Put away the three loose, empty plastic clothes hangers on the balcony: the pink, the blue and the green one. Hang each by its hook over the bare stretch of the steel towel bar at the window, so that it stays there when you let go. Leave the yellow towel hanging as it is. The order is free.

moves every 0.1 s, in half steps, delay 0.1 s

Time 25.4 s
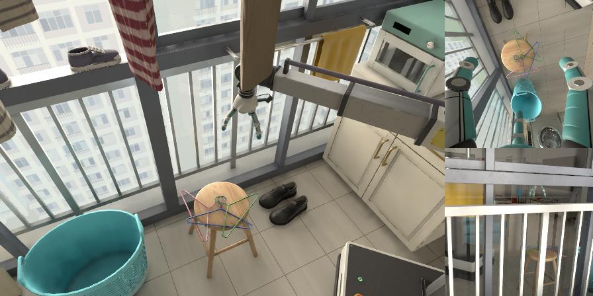C545 R523698470500600500466500406142t500418647i571541647m429541647e546636458

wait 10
R499500498501506502500t500504500i497498500m503498500
R497500499502512503500t500507500i494497500m506497500
R493500497503520505500t500510500i492495500m508495500
R492500495502530508500t500510500i491495500m509495500
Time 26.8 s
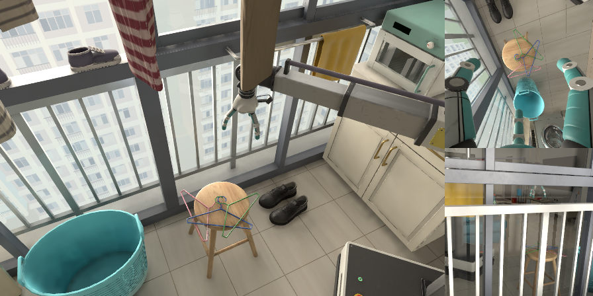C545 R522698469497600502456500410130t500427647i563537647m437537647e546636457

R492498495503536510500t500509500i491495500m509495500
R492498495504538511500t500507500i491495500m509495500
R490498495503536512500t500505500i491495500m509495500
R490498495503536512500t500505500i491495500m509495500
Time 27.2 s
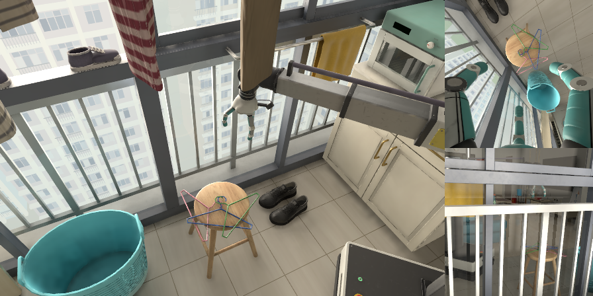C545 R520697469491599505436498423110t500436647i554531647m446531647e548636454

R490496495500538512500t500506500i491495500m509495500
R490496495500538512500t500507500i491494500m509494500
R491496496499538514500t500508500i490494500m510494500
R491496496499536514500t500508500i490494497m510494497
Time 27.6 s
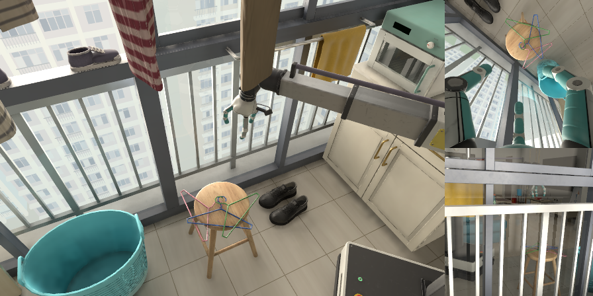C545 R518697468484598509418492443088t500444647i543525647m457525647e550636451

R491496493499536514500t500508500i490494493m510494493
R491496493498538513500t500508500i490495490m510495490
R491494493497538514500t500508499i491495489m509495489
R491494496496536516500t500509495i491495492m509495492
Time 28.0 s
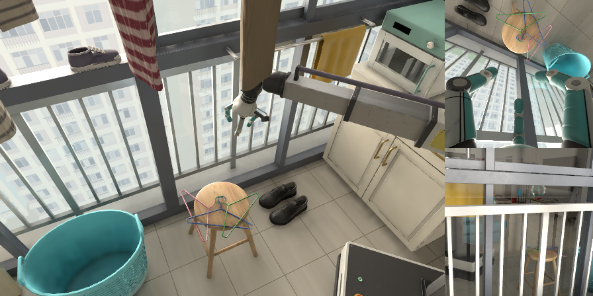C545 R516696467477597512407482467061t500454647i530517637m470517637e553636448

R491494493496536516500t500510491i491495495m509495495
R491494493495536515500t500511488i493496498m507496498
R491492493495534515500t500510490i497498499m503498499
R490490495493534516500t500510494i498499500m502499500
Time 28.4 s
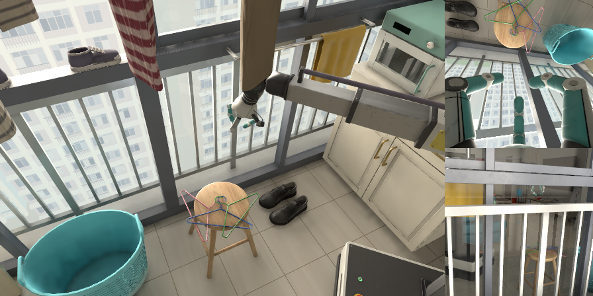C545 R514694465470594516405471492039t500467635i522513632m478513632e555636445

R491490493492536519500t500508498i499499500m501499500
R490490492491536517500t500506499
R492492491491534517500t500497502i495497498m505497498
R491490493491534517500t500502500i499500500m501500500
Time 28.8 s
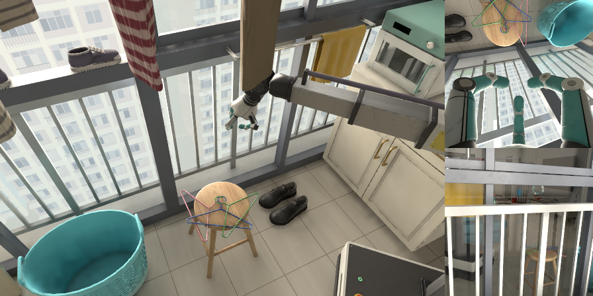C545 R512692464463591518410460518032t500474633i520511632m480511632e557636442

R491490493490534518500
R491488493490532518500i502501501m498501501
R493488492490532518500
R493488492490530518500
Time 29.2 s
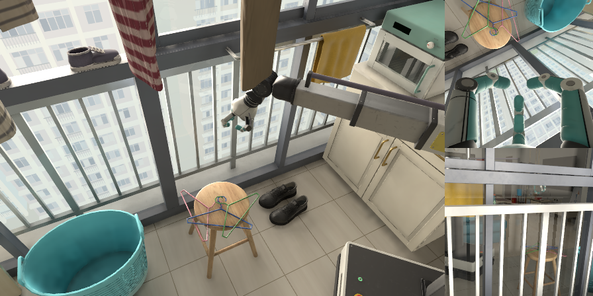C545 R510690463457587521423452542031t500476633i520512632m480512632e559636439

R494492494492522514500
R496494498495514508500
R499498498498506504500
hold
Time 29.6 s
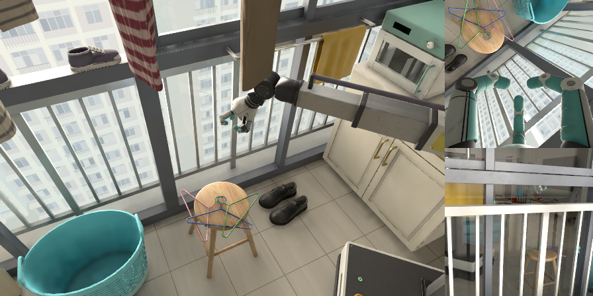C545 R509689462453585523432449552031t500476633i520512632m480512632e561636437

hold
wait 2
R500506500
R500512500e500512500
R500520500e500520500
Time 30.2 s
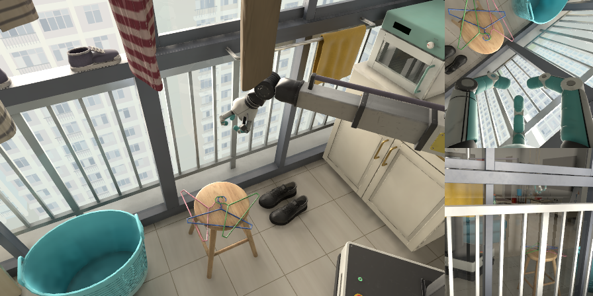C545 R509690462453585523432449552031t500476633i520512633m480512632e561637437

R500526500e500526500
R500534500e500534500
R500540500e498540501
R500548500e497544502
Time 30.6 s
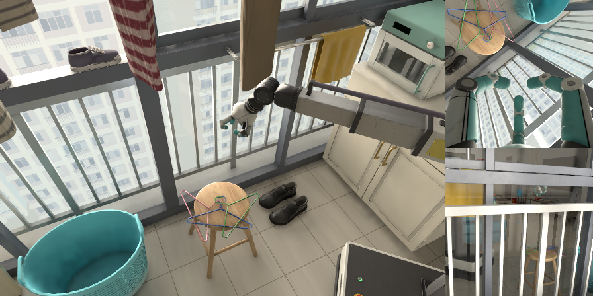C545 R509696462453585523432449552031t500476633i520512633m480512632e561644437

R500552500e495546503
R500558500e493546504
R500558500e493546504
R500556500e495546503
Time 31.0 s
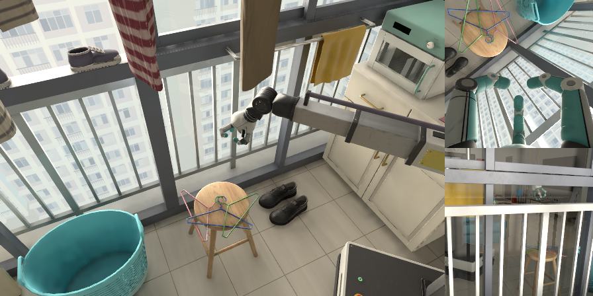C545 R509707462454586522431450553031t500476633i520512633m480512632e560654438

R500556500e497546502
R500554500e498546501
R500556500e497546502
R500556500e498546501
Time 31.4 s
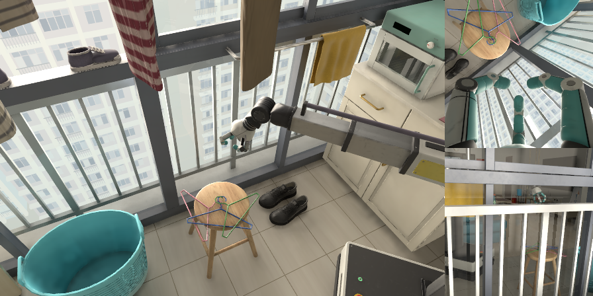C545 R509718462455586522431450553031t500476633i520512633m480512633e560664438

R500556500e498546501
R500556500e498546501
R500556500e498546501
R500556500e498546501
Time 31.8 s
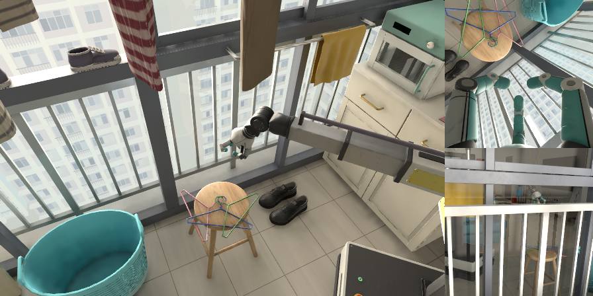C545 R509728462455586522431450553031t500476633i520512633m480512632e560674438

R500556500e498546501
R500554500e500546500
R500554500e498546501
R500556500e498546501
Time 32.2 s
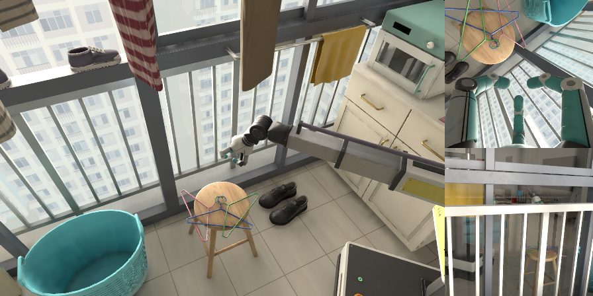C545 R509738462454586522431450553031t500476633i520512633m480512632e560684437

R500556500e497546502
R500558500e497546502
R501554502e500546500
R501554502e500546500
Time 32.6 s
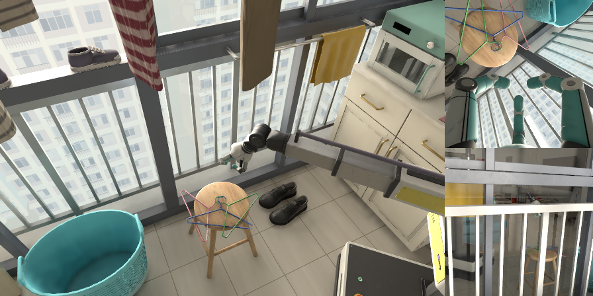C545 R509748462455586522431450553031t500476633i520512633m480512632e560694438

R500554500e500546500
R500554500e498546501
R500556500e497546502
R500556500e498546501
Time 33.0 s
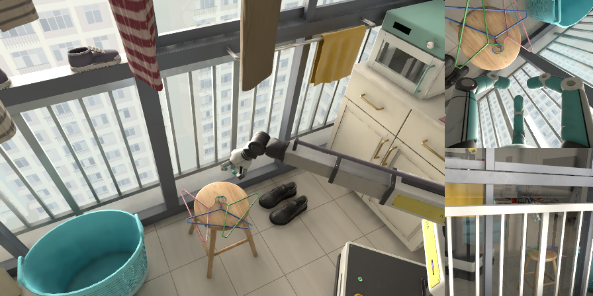C545 R509757462454586522431450553031t500476633i520512633m480512633e560704438

R500556500e497546502
R500554500e500546500
R500554500e500546500
R500556500e498546501
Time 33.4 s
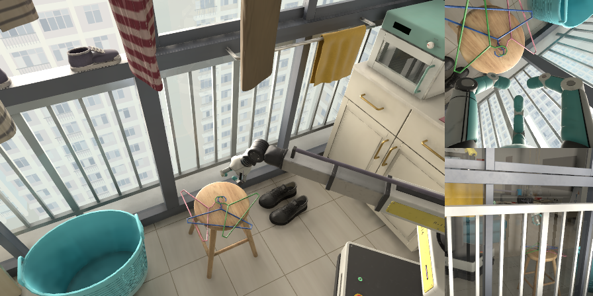C545 R509767462454586522431450553031t500476633i520512633m480512633e560714438

R500556500e498546501
R500554500e498546501
R500554500e500546500
R500554500e500546500
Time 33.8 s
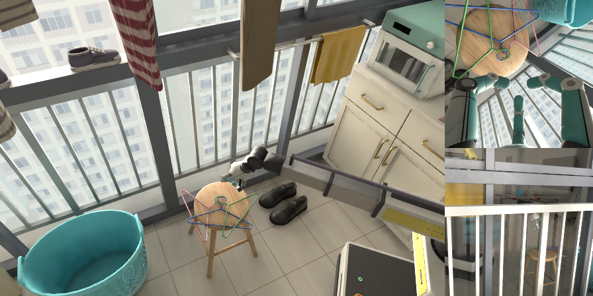C545 R509778462454586522431450553031t500476633i520512633m480512633e560724438

R500550500e500546500
R500544500e503546498
R500538500e503540498
R500528500e502530499
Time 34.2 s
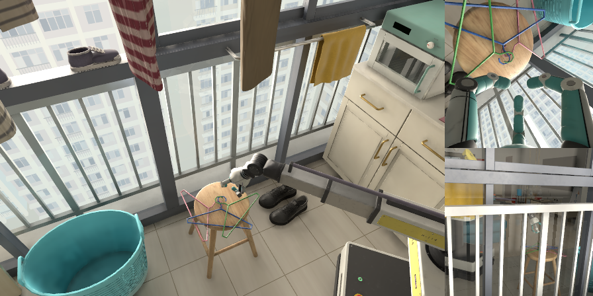C545 R509787462453585523432449552031t500476633i520512633m480512633e561734437

R500518500e500518500
R500510500e500510500
hold
hold
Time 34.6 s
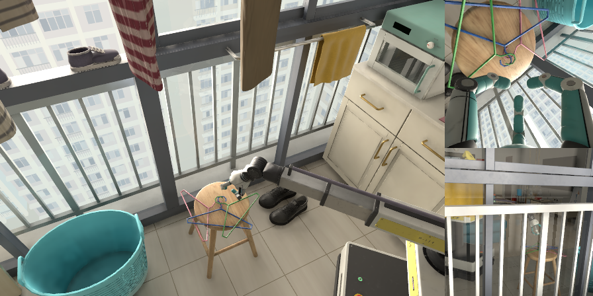C545 R509789462453585523432449552031t500476633i520512633m480512633e561736437

R500500500
R498504501498500497500
R498510504495500491500
R496520505488500484500
R496524505484498477500
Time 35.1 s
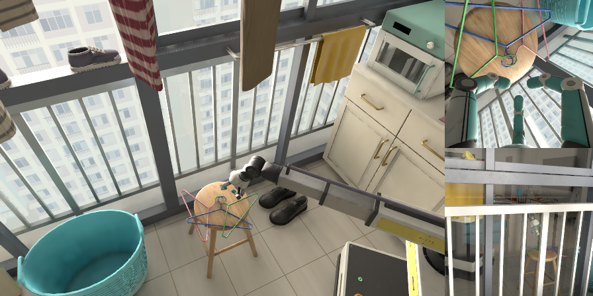C545 R509791462458589519429455554031t500476633i520512633m480512633e557736440

R494526506482498474500
R496524505481498472500
R497520502480498470500
R498516501480496470500
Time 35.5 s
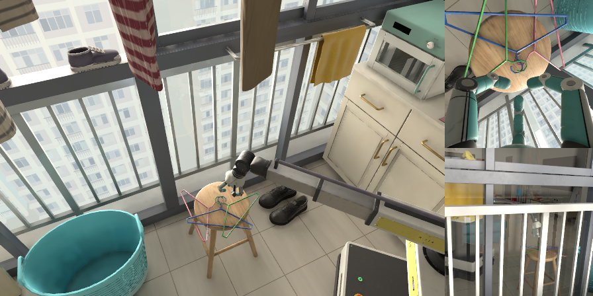C545 R508796463477597506421477557031t500476633i520512633m480512633e546736448

R498510501483496475500
R498506501487498482500
R499502498493498488500
R500500500496498493500
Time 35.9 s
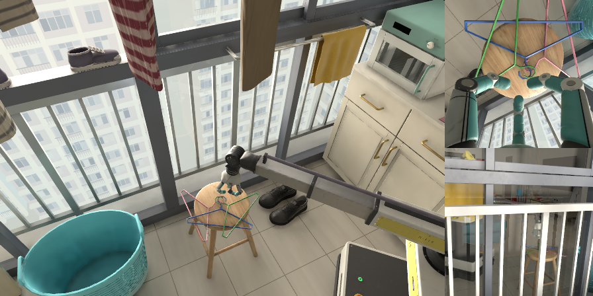C545 R508797462491600497418495557031t500476633i520512633m480512633e537736453

R500500500498500497500
hold
hold
hold
R500504500
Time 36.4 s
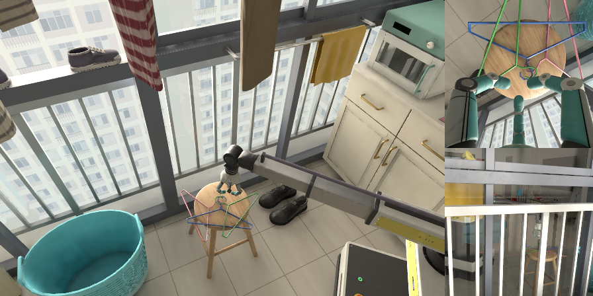C545 R508797462492600496418496557031t500476633i520512633m480512633e536736454

R500514500e500514500
R500528500e500528500
R500542500e500538500
R500554500e498546501
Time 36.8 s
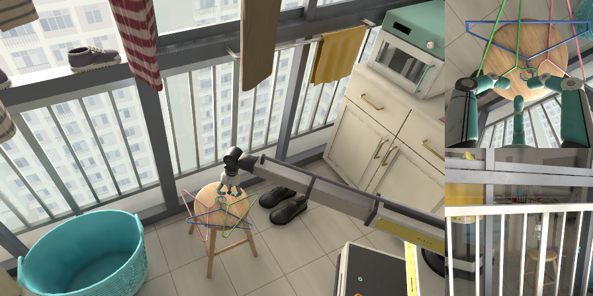C545 R508802462492600496418496557031t500476633i520512633m480512633e536741454

R500560500e497548499
R500560500e497546499
R500560500e498546501
R500560500e498546501
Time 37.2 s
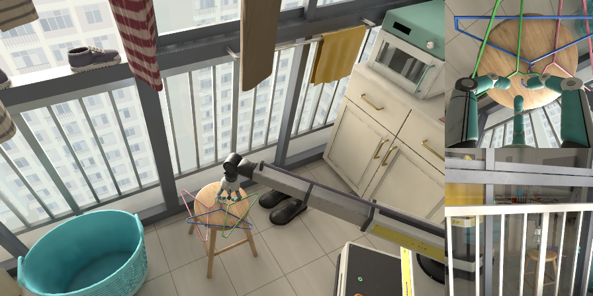C545 R508813462492600496418496557031t500476633i520512633m480512633e536751454

R500558500e500546500
R500558500e500546500
R500558500e500546500
R500556500e500546500
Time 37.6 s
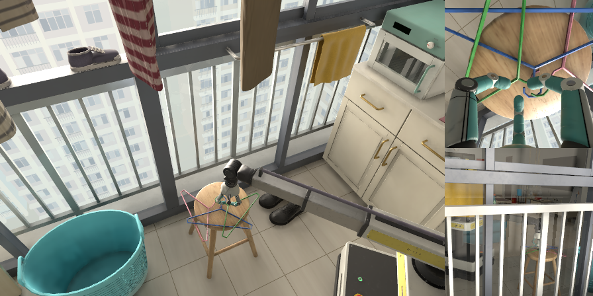C545 R508823462492600496418496557031t500476633i520512633m480512633e536761454

R500546500e501546502
R500532500e501532502
R500512500
hold
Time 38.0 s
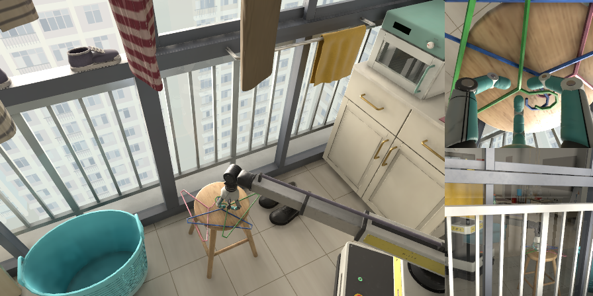C545 R508829462492600496418496557031t500476633i520512633m480512633e536768454

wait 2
Rt500501500i499500500m501500500
Rt500505500i496498500m504498500
hold
Rt500504500i496497500m504497500
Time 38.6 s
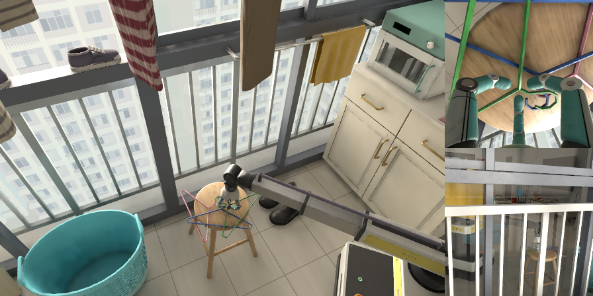C545 R508829462492600496418496557026t500479633i518511633m482511633e536768454

Rt500504500i496497500m504497500
Ri496497500m504497500
Rt500504500i496498500m504498500
Rt500504500i495498500m505498500
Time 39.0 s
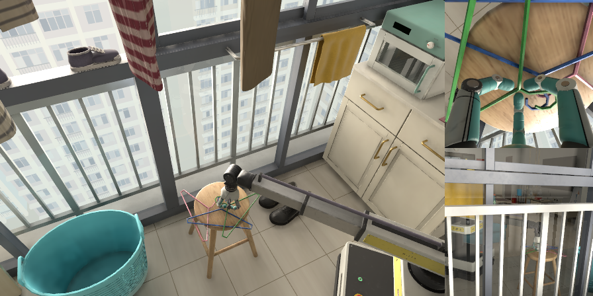C545 R508829462492600496418496557016t500484633i514508633m486508633e536768454

Rt500504500i495498500m505498500
Rt500504500i496497500m504498500
Rt500505500i496497500m504497500
Rt500500499i499499500m501499500
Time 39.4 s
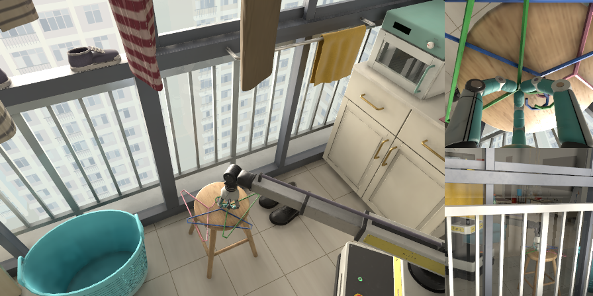C545 R508829462492600496418496557006t500488633i509505633m491506633e536768454

Rt500503497i494497495m506496495
Rt500508493i488493489m512493489
Rt500513490i483491484m517490484
Rt500512491
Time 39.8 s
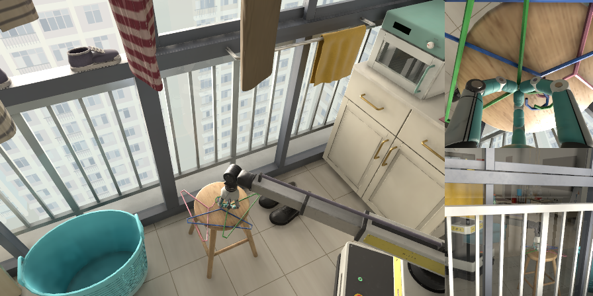C545 R508829462492600496418496557004t500489632i508505632m492505632e536768454

Ri484491486m516491486
hold
hold
R500498500
R500494500
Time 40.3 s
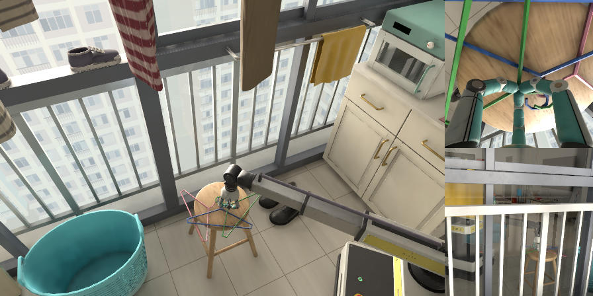C545 R508829462492600496418496557003t500489632i508505632m492504632e536768454

R500486500e498486501
R500476500e498478501
R500468500e498468501
R500460500e500462500
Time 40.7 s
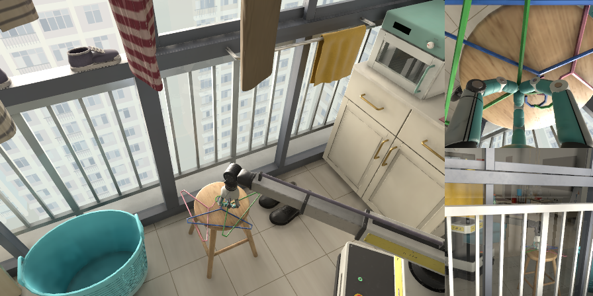C545 R508826462492600496418496557003t500489632i508505632m492504632e536764454

R500454500e500456500
R500446500e501454502
R500440500e501454502
R500438500e501454502
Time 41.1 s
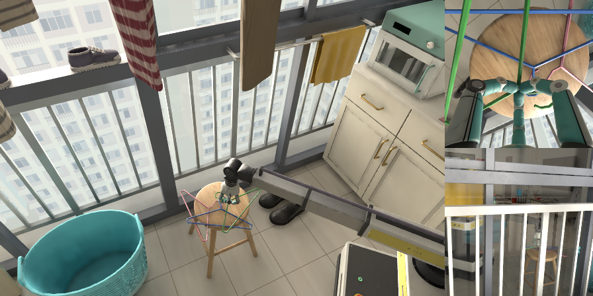C545 R508816462492600496418496557003t500489632i508505632m492504632e536754454

R500442500e501454502
R500440500e500454500
R500440500e500454500
R500442500e500454500
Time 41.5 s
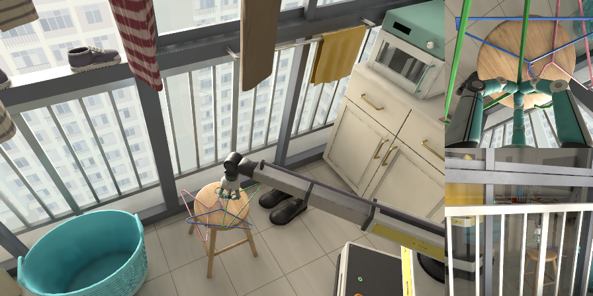C545 R508805462491600496418495557003t500489632i508505632m492504632e537744454

R500438500e500454500
R500438500e500454500
R500438500e501454502
R500442500e500454500
